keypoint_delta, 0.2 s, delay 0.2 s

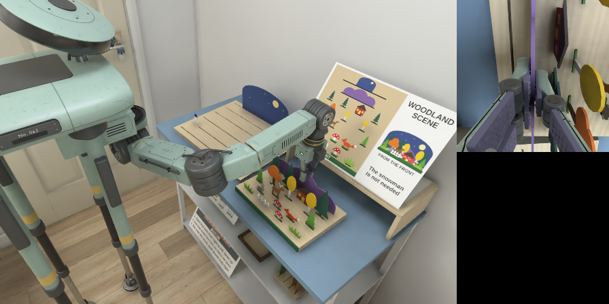R 260 723 755, 0 100 0, -81 0 -59, 2. Base. Camera 824, 1 63 77, 100 -1 0

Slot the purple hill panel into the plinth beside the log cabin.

R500505500496500497504500503 B500500500
